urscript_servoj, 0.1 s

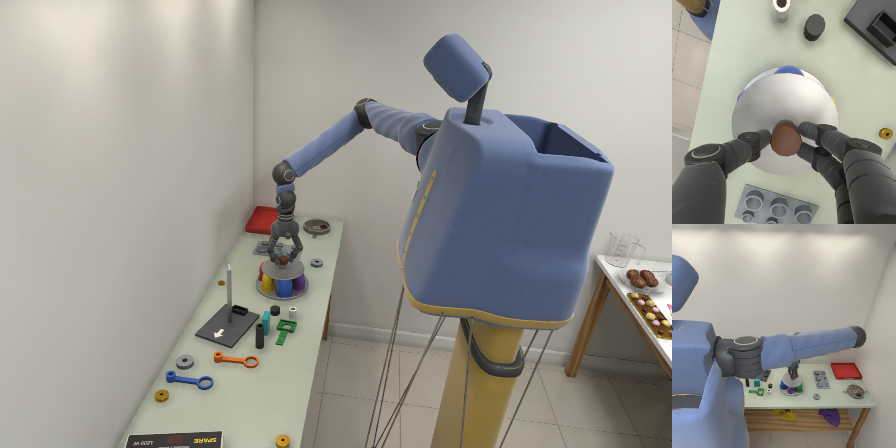R joints 77 74 -108 111 -63 -14 113, 549 -529 914, 0 1 -100, 98 20 0, 33, tips 0 -28 177, 15 28 178, -15 27 178. Torso joints 921. Base. Camera 406 1218 1979, -3 -89 -46, -100 -1 8
servoj([1.3476, 1.2891, -1.8827, 1.9359, -1.0922, -0.2374, 1.9722])
rq_move(200)
set_thumb([0.000, -0.028, 0.177])
set_index([0.015, 0.028, 0.178])
set_middle([-0.015, 0.027, 0.178])
set_torso([0.921])
set_base([0.000, 0.000, 0.0000])

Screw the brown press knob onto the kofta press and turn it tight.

servoj([1.3464, 1.2878, -1.8827, 1.9365, -1.0921, -0.2385, 1.9769])
rq_move(184)
set_thumb([0.000, -0.034, 0.177])
set_index([0.015, 0.035, 0.178])
set_middle([-0.015, 0.033, 0.178])
